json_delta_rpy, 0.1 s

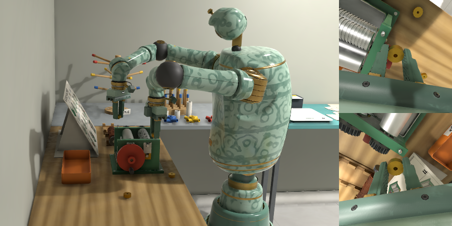R 540 -149 191, 0 1 -100, 61 79 1, 26. L 389 56 172, 0 0 -100, -35 93 0, 25. Base. Camera 503 1817 708, -9 -97 -25, -100 8 5

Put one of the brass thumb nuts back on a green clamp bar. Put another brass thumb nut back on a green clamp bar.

{"right": {"position": {"x": 3.0, "y": 3.3, "z": -3.2}, "rotation": {"roll": 0.0, "pitch": 0.1, "yaw": 8.5}, "grip": 0.13}, "left": {"position": {"x": 0.3, "y": -5.3, "z": 1.6}, "rotation": {"roll": -0.3, "pitch": 0.3, "yaw": 2.2}, "grip": 0.12}}
